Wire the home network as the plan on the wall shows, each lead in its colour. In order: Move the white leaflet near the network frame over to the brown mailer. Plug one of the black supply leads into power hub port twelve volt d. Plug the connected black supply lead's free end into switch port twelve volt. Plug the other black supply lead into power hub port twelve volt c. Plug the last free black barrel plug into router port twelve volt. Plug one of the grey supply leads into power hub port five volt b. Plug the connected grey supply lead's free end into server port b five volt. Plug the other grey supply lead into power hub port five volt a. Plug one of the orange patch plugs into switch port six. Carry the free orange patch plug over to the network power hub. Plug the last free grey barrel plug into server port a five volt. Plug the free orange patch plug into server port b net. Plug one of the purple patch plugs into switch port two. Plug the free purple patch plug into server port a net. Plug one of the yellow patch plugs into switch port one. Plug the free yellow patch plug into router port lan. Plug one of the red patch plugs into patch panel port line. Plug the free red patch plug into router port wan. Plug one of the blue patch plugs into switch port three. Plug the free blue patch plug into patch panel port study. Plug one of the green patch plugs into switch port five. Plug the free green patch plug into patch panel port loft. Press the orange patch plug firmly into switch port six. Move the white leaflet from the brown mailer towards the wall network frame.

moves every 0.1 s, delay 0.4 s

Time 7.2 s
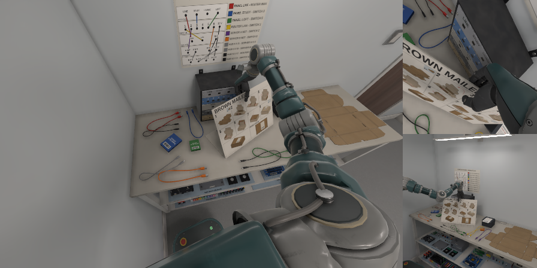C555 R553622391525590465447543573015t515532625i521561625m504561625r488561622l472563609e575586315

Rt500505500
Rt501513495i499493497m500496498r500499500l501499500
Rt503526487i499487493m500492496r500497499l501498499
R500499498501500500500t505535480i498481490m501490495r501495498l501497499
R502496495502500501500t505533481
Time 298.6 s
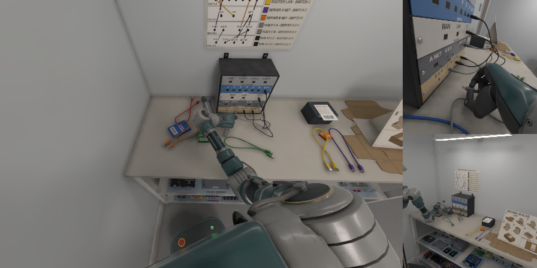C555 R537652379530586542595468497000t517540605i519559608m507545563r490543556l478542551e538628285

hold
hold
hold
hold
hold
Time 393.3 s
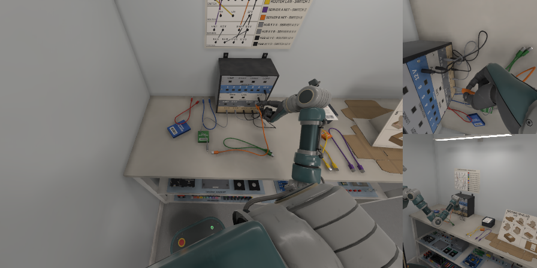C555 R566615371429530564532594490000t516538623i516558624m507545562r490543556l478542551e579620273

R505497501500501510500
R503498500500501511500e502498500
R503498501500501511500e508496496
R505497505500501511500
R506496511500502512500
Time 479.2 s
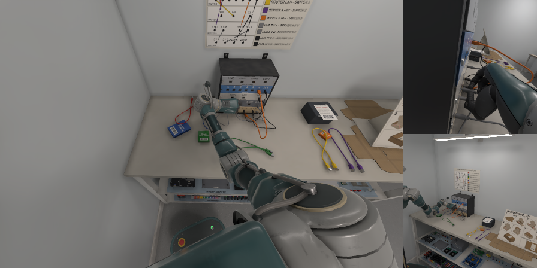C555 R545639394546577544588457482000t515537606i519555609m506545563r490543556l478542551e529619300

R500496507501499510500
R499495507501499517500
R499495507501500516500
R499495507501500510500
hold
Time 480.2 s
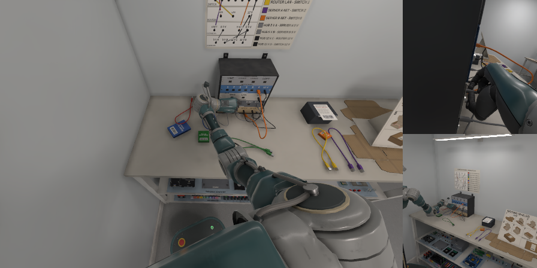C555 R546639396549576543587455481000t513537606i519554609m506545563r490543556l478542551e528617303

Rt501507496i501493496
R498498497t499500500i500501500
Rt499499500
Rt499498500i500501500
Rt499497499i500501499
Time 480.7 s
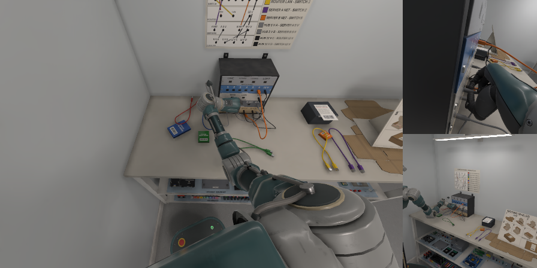C555 R545639395534582545593465493000t514537606i519554609m506545563r490543556l478542551e532621297

Rt500494500i499506499m500499502r500499501l500499501
Rt502494501i499509499m500499505r500500503
Rt503497500i499506499m500500506r500499504l501498505
Rt503500500i500502499m500500506r500497505l501499504
R500498498t502501500i500499500m500500505r500498506l501499506
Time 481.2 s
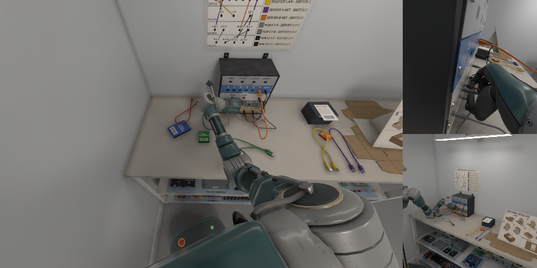C555 R545639394533583546594466494002t513535606i518557609m506545563r490543556l478542551e533622296

R498495495m500499504
R496491491t501500500m500500502r500500502l501499503
R495489488m500500501r500500502
R496489487m500500501l500500501
R496491486
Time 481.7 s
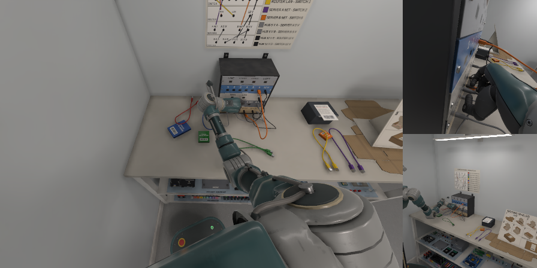C555 R545639394533583546594466495009t516530606i518564608m506544571r490540562l478540556e533622296

R497493485
R498496489
R499497495
R499499498
hold
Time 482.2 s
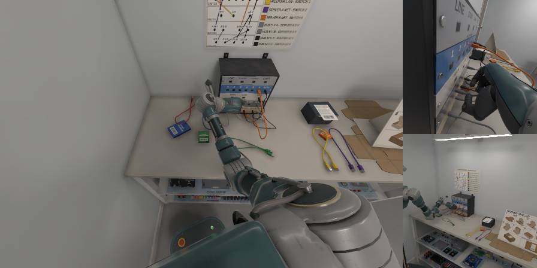C555 R543634389533583546594466495009t517530606i518564608m506543574r490540566l478539559e533624293

R499499497t500497500i500503500
R498494492t499491501i499508499
R496489485t499489501i499510499e504502496
R496482477i499507500
R499478472499500501500t500497499
R509476470495502504500
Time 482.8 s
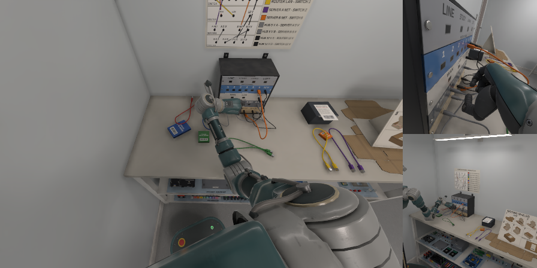C555 R543633386533583546594466495010t517530606i518565608m506543574r490540566l478539560e533625291

R521474471491504507500
R531474472489505510500
R535476474488505511500e494497507
R534483479487503512500e483496507
R531492485487501512500e481494510
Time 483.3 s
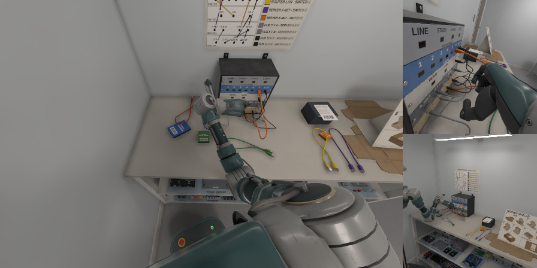C555 R543625375531585543595468495025t517519606i516574608m506543574r490540566l478539560e535627287

R530500491487499512500e489492513
R529506495488498512500e494492514
R522510498491498509500e499494510
R514514499494499506500
R506518500497500503500
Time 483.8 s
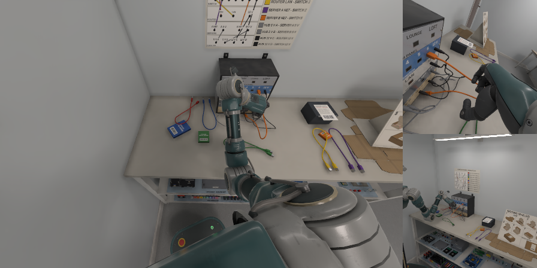C555 R559616364515596523599486495025t517519606i516574608m506543574r490540566l478539560e532626290

R502520500
R499518500
R499513500
R499507500
R500502499
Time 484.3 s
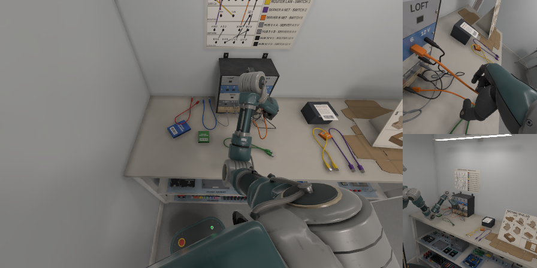C555 R568622362500600508600500498025t517519606i516574608m506543574r490540566l478539560e531624293

hold
Rt500502500i500497500
Rt500504500i500495500
Ri500495500
Ri501495500
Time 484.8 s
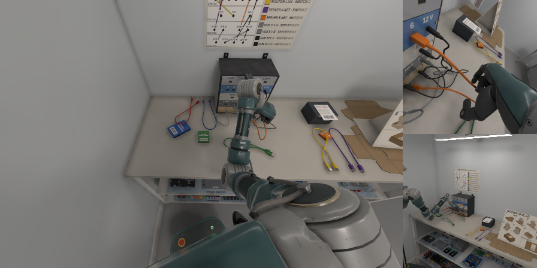C555 R568628363500600509600500498025t517519606i516574608m506543574r490540566l478539560e530625290

Rt501502500i501495500
Rt501503500i501495500
Rt500503500i500495500
Rt500504500i500495500
Rt500504500i500495500
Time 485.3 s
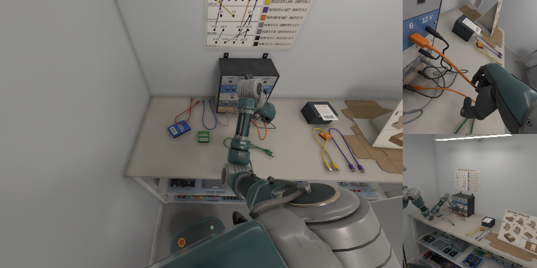C555 R569628363500600509600500498018t517523606i517568608m506543574r490540566l478539560e530625290

Rt500504500i500495500
Rt501504500i501495500
Rt501504500i501495500
Rt500504500i501495500
Rt500504500i501495499
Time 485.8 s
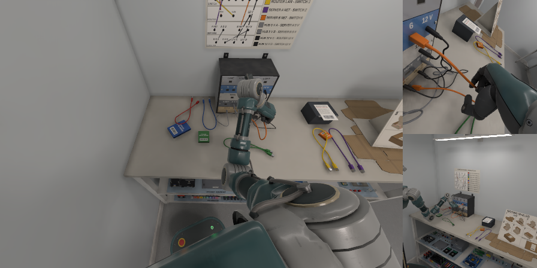C555 R569628363500600509600500498008t517529606i518560608m506543574r490540566l478539560e530625290

Rt500504500i501495499
Rt500504500i500495499
Rt500504500i500496499
Rt500504500
Rt500505499
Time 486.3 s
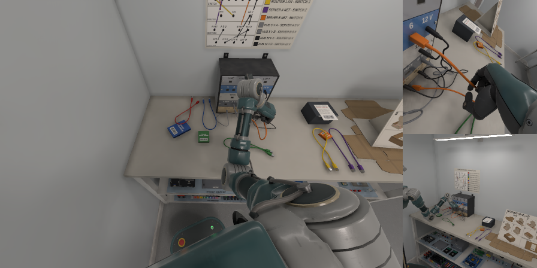C555 R569628363500600509600500498000t518535606i520552608m506543574r490540566l478539560e530625290

Rt500506499
Rt500506499
Rt500506499
Rt500506498
R499500498t501507498
R498503491t501504497
R497506483t502510494i502491494m500500498r500500498l501500498
R496510474t503516489i503485489m500500497r500500497l501500497
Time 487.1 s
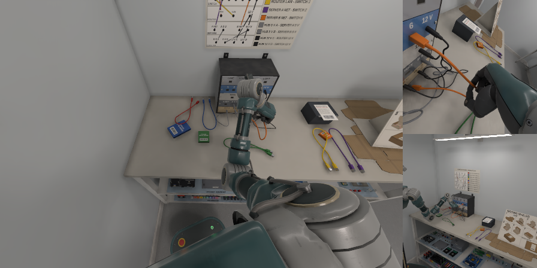C555 R569628363500600509600500498000t517540608i519551609m507543574r490540566l478539560e530625290

R495512469t504520485i505482485m500500497r500500497
R494514466t504520485m500500497r500500497l501500497
R495514466i504482485m500500497r500500497e499512466
R496514466500499500500m500500497r500500497l500500498e504511464
R497514466500498500500m500500497r500500497l500500498e509511462
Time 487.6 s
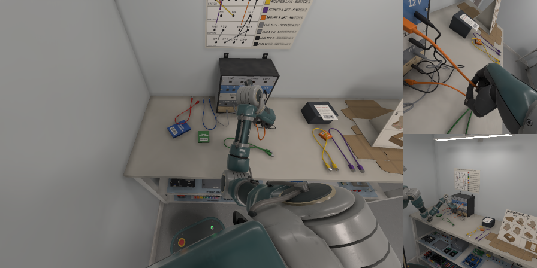C555 R567631355500600509600500498000t517542607i519551608m507544572r490540564l479539557e529628285

R498513465500497500500m500500497l500501498e514509460
R499513465499497500500m500500497r500501497l500501498e517507459
R499513465499497500500m500500497e518504457
R499514463499496500500l500501499e516503455
R499513465500497500500m500501498r500501499l500501499e517501458
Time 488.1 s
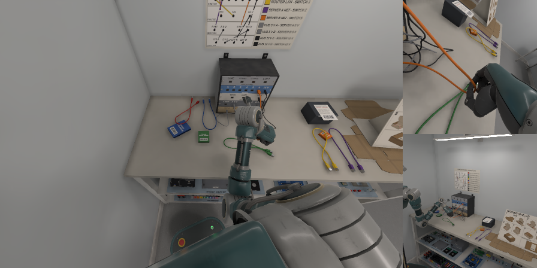C555 R565638339500600509600500500000t517542607i519551608m507544567r490540559l479539554e529634266

R499511470500498500500t504519487i504482487l500501499e519499466
R499510476r499501499e514498476
Rr499501499e506498489
hold
Rt504519487
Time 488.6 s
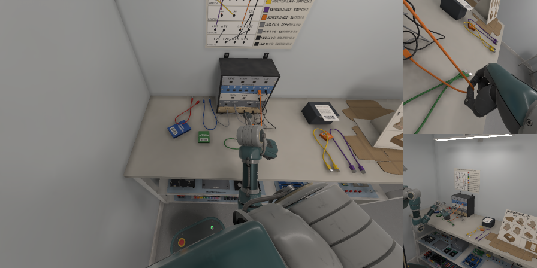C555 R565643324500600509600500507000t517542606i520550607m507544563r490542557l478541551e538636245

R500500501500500500500r500501500
hold
hold
R504500500500499500500
R510500501500497500500
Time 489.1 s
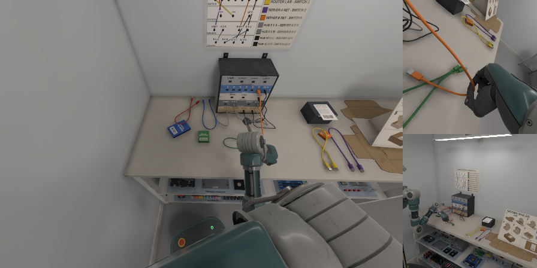C555 R565645321500600509600500507000t517542606i519550607m507545563r490542556l478541551e541636241

R517501502500496500500
R521501502500495500500
R523501503500494500500
R523500503501494500500
R523500503501494500500
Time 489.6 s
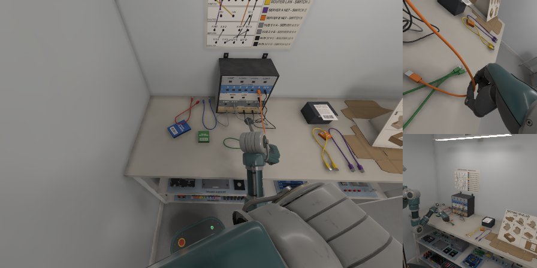C555 R568646321499600508600500509000t517542606i519550607m507545563r490543556l478541551e543636241

R522501503500494500500
R520501502500495499500e517496497
R515500502501497499500e514497497
R509500500501498500500t503513491i503489491m500500502r500499501l500500501e508498498
Rt501498499i500505498m500500504r500498503l500499503
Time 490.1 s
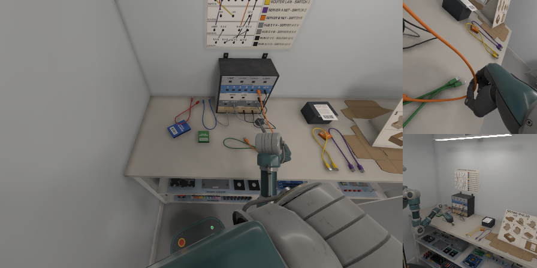C555 R579646323498600508598500519000t517542606i519550607m507545563r490543556l478541551e550635239

Rt500484501i498519500m500498508r500498508l501498507
Rt499481502i497521501m500499505r500499505l501499504
Rt499485501i497519501m499500506
Rt500492500i498512500m499500505r500500502l500500502
Rt500497499l500500502
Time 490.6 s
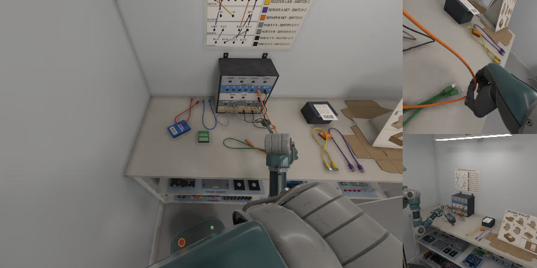C555 R585647324498600509597500524000t517541606i519554606m507544566r490541558l478541553e555634238

R499499499r500500502
R498492499i500501500r500500502l501500501
R497484500i500499500
R496475500i500498500m501501500
R494470500i500497500l500499501
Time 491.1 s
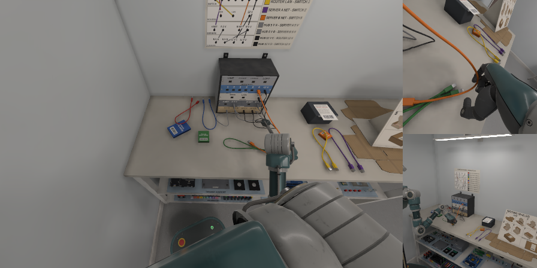C555 R585647324498600509597500524024t516522607i516577607m506543575r490541564l478540558e555634238

R490468502i500496500
R484471504501500500500e504499523
R478480506506499502500i500497500e496501511
R474489508512497504500
R469496509516496505500i500498500m499500500
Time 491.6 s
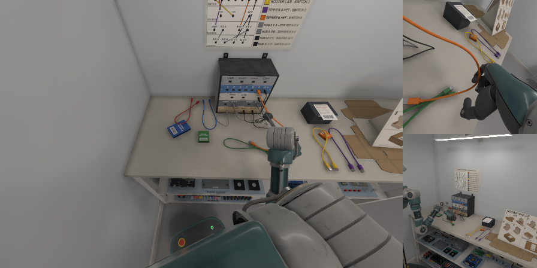C555 R583636324498600509597500524023t516522606i516575607m507544575r490541566l479539560e556634243

R466498511517497504500
R465499512516497504500e489501480
R465500512516497505500e506497480
R470500511514497504500e516496483
R476500508511497503500i500501500e515496488
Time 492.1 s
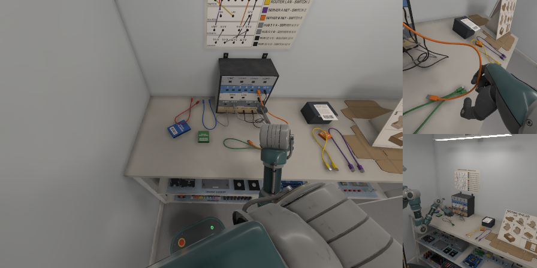C555 R570629329492596525596500528021t516522606i517572608m506544575r490541566l478539560e551635246

R485499505506498502500e511497493
R494500501e505498497
Re502499499
hold
hold
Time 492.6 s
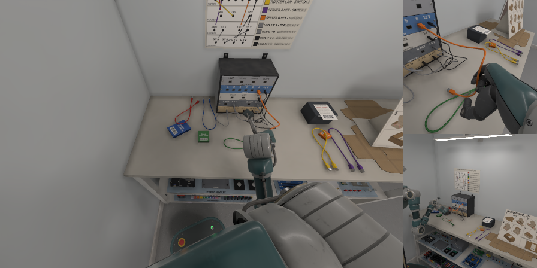C555 R555628336485587546595499532021t516522606i517572608m506544575r490541566l478539560e552634238

hold
R504503498498501499500t500495500i499505500e513498502
R510506497495501498500t499489506i498513506e524495505
R516510497492502498500t499486513i498521515e523495506
R519511496491502498500t500489515i500519515
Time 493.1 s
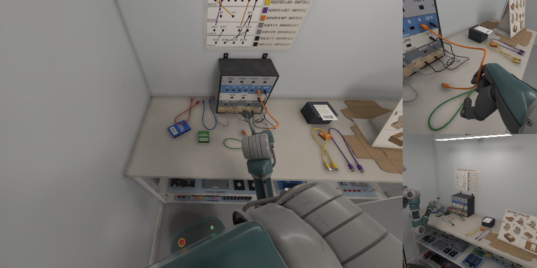C555 R555629336484587547595500532021t516522606i517572608m506544575r490541566l478539560e554634237

R519513496490502497500t499494509i501507509
R519513495490502497500t500498504i501496502e502501505
R519513496490503497500i500493500e500501506
R520512496490503497500t500498500
R520512496490502497500
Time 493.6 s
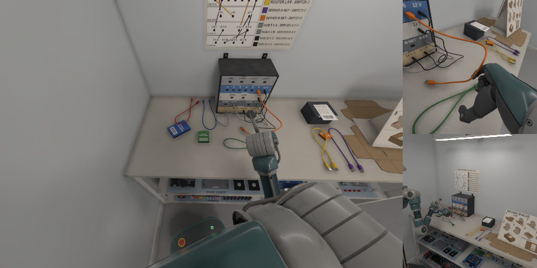C555 R562633334488592537596501530049t516506621i515596624m506544575r490541566l478539560e561632239

R519513496491502497500t500499500
R516511496492502497500
R512507497494502498500
R506503498497501499500
R502501499499500499500
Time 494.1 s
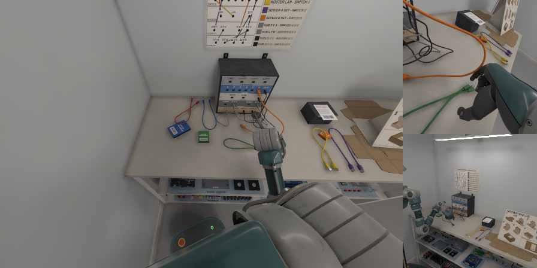C555 R572640332494598521597501526048t515504623i515589624m506544575r490541566l478539560e563631242

hold
hold
hold
Rt500499500i500501500
Rt500495501i500505501
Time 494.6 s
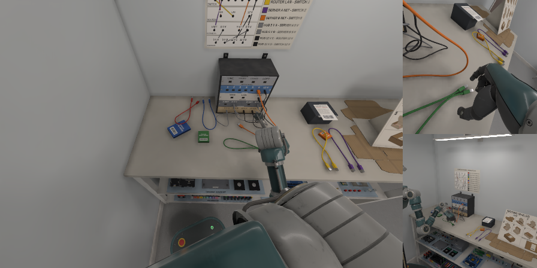C555 R577643331497599514597500524048t515504623i515589624m506544575r490541566l478539560e565631243

Rt500489501i500511500
Rt500487500i500513499
Rt500489499i500510499
hold
hold
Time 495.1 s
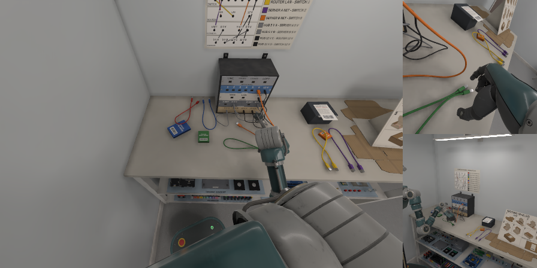C555 R577643331497599514597500524053t515501624i515594625m506544575r490541566l478539560e565631243

hold
hold
hold
hold
hold
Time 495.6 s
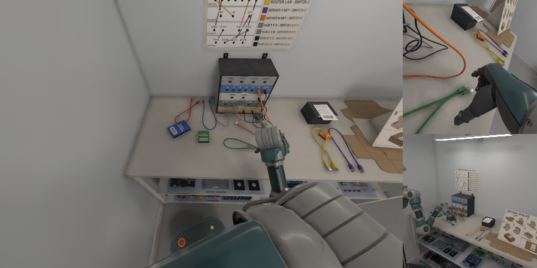C555 R577643331497599514597500524071t515488623i515604624m506544575r490541566l478539560e565631243

hold
hold
hold
hold
hold
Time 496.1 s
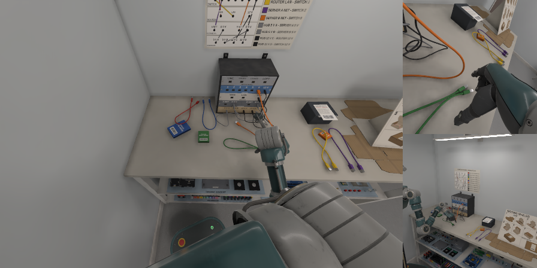C555 R577643331497599514597500524072t515488623i515604624m506544575r490541566l478539560e565631243

hold
hold
hold
hold
hold
hold
hold
hold
hold
hold
hold
hold
hold
hold
hold
R499500499
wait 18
R489495503503497502500t500509501i500496501
R478490506507493504500t500514501i500491501
R467485509510489506500t500515501i500488501
R463484511512487506500t500513500i500494499e495502495
R464485516513486507500t500513500i500497498e497501496
R468489519513486507500t500513500i500495499e498501496
R476496526513486508500t500512500i500490500e499500497
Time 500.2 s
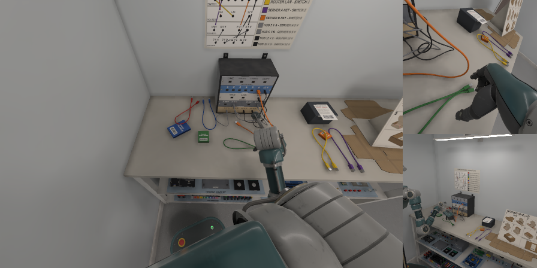C555 R571641332492598519595502530056t515499624i515594627m506544575r490541566l478539560e564631242

R482503531513486508500t500510500i500488500e502499498
R490508536513487507500t500508500i500489500e506498501
R494511537513488507500t500507500i500488500e509498504
R498512536512489506500t500500499i500495499
R501511532511490506500t501513497i501485497m500500498r500500498l501501498
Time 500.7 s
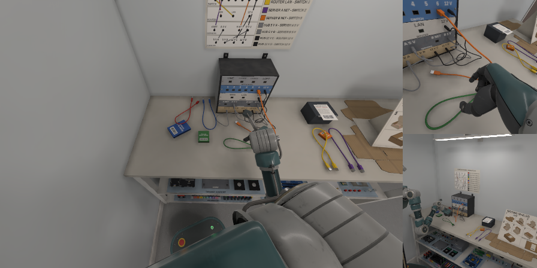C555 R555636344474589536585504553030t515518624i515582626m506544575r490541566l478539560e562632241

R506511529507493503500t500502500i500496500m500499500r500499500l501500500
R510511526t501507499i501491499m500500499r500500499l500500499
R511509521501500500500t499496501i499503501m500500501r500500501l500500501
R509507514t500506499i500494498m500500499r500500499l500500499
R506504506t499496501i499504501m500500501r500500501l500500501
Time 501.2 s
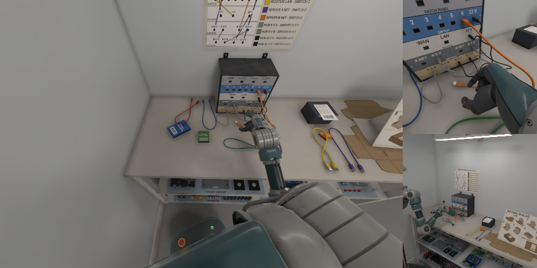C555 R552640362456577546572501569009t516530623i516565624m506544573r490541565l479539559e566631244

hold
hold
R499499499i499503501
hold
R498500500t500499500i499503500
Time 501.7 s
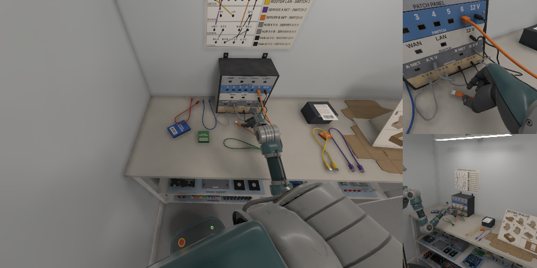C555 R556644370455577546571500570008t515530624i516563625m506543574r490540566l478539559e568630250

R496504504
R492509509501501501500
R490513513502501502500i500502500
R490514513i500501500
R493513509
R496511504i500501500
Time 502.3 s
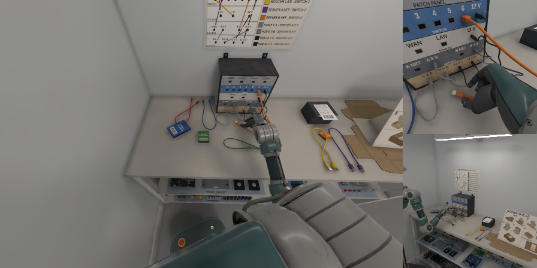C555 R555645371455576546572500570014t515527624i515568626m506544574r490540566l478539560e568630251

R498509500
R500508499i500501500
R500506499
R500506499
Rt499499500
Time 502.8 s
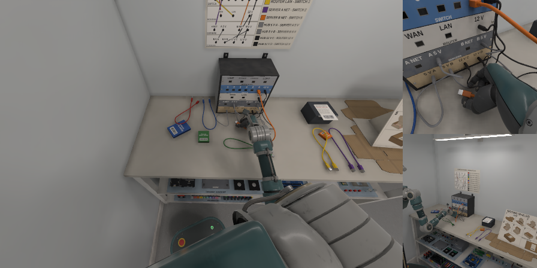C555 R552652376454575548572500569015t514527624i515568625m506544574r490540566l478539560e563632254

hold
Rt498501500i499500500
Rt499507499i500494499m500500498r500500499l501500499
Rt499513497i501488497m500500497r500500497l501500497
R499503499t500515496i502485496m500500497
R499500498t499508498i501492498m500500497r500500497l501500497
Rt498499500i499500500m500500497r500500497l501501497
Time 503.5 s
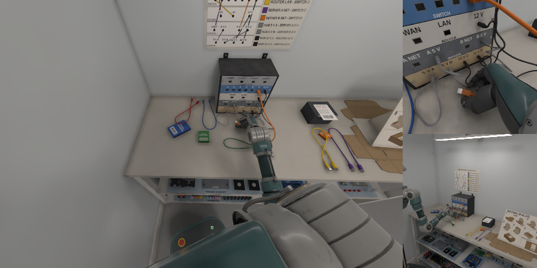C555 R552653377454574549572499569015t517526624i516567625m506544574r490540566l478539560e562632254

Rt498494502i499505502m500500497r500500497
Rr500501499l500501499
Rt499501500i500498500m500500501r500501501l500500501
Rt500512497i501488496m500500501r500501500
Rt501521493i503479492m500500499r500501499l500500499
